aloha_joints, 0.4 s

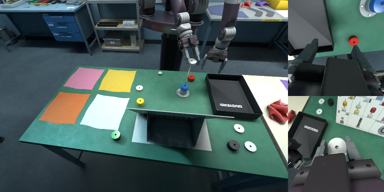R joints -49 41 18 78 -4 -2 4, 471 290 1078, 46 54 -70, 76 -65 0, 50. L joints 37 27 29 102 0 22 -37, 347 404 969, 0 0 -100, 0 -100 0, 94. Torso joints 809. Base. Camera 1135 346 1503, -57 -32 -76, -46 89 -4
[0.641, 0.476, 0.510, 1.778, -0.001, 0.378, -0.640, 1.00, -0.861, 0.709, 0.308, 1.360, -0.065, -0.033, 0.068, 0.54, 0.809, 0.000, 0.000, 0.000]

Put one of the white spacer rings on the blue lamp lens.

[0.641, 0.476, 0.510, 1.778, -0.001, 0.377, -0.640, 1.00, -0.860, 0.734, 0.304, 1.363, -0.099, -0.057, 0.101, 0.43, 0.809, 0.000, 0.000, 0.000]
